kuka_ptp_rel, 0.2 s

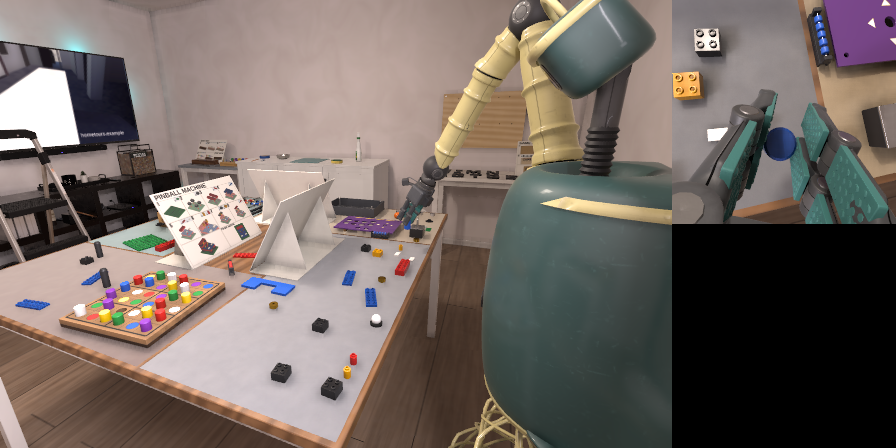R joints 169 14 -29 135 118 -1 -133, 551 -493 134, 47 -15 -87, -31 -95 0, 23. Torso joints 442. Base. Camera 129 733 520, 49 -82 -30, -86 -51 -3

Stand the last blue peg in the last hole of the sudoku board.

PTP_REL {A1 0.25, A2 -0.58, A3 1.97, A4 0.13, A5 0.25, A6 1.61, A7 1.09}
GRIP(15.8)
